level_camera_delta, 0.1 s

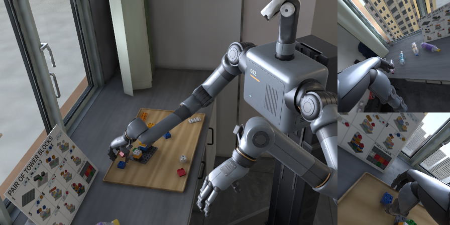R -309 1183 1327, -1 100 -1, -94 -1 34, 48, tips 17 14 124, 27 80 124, 6 79 124, -13 40 67. L 89 817 733, 0 100 0, 91 0 42, 96, tips 17 13 122, 29 -106 123, 6 -107 125, -18 -107 121. Base. Camera 1240, -4 58 82, 100 7 0

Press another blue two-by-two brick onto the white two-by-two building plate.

R500501500500500500496t500503500i500497500m500498500r500500500 L500500500 B500500500
